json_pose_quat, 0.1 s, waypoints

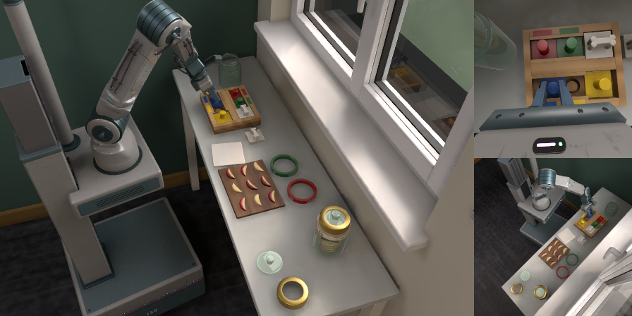R 482 111 56, 43 -8 -90, -16 -99 1, 23. Base. Camera -58 -1118 1079, 32 63 -71, 89 -46 -1
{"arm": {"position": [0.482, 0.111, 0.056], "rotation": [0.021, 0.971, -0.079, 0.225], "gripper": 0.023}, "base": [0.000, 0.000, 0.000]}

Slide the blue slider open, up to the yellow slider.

{"arm": {"position": [0.476, 0.077, 0.056], "rotation": [0.022, 0.970, -0.084, 0.225], "gripper": 0.018}, "base": [0.001, 0.000, 0.000]}
